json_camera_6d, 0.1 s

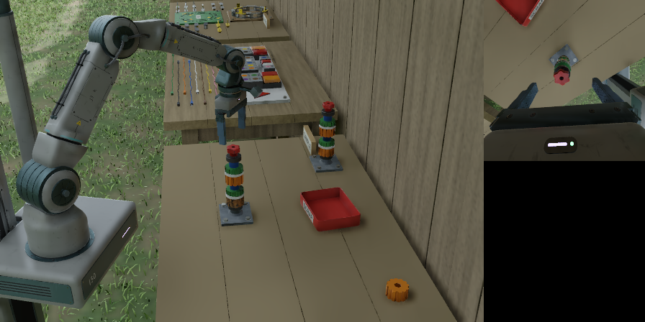R -28 -85 1720, 3 88 47, -46 43 -78, 110. Base. Camera 1006, -3 -89 -46
{"arm": {"position": [-0.028, -0.085, 1.720], "rotation": [0.889, 0.188, -0.418, -0.457, 0.432, -0.778], "gripper": 0.110}, "base": [0.000, 0.000, 0.000]}

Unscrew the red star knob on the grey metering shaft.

{"arm": {"position": [-0.031, -0.084, 1.727], "rotation": [0.888, 0.191, -0.418, -0.459, 0.429, -0.778], "gripper": 0.110}, "base": [0.000, 0.000, 0.000]}
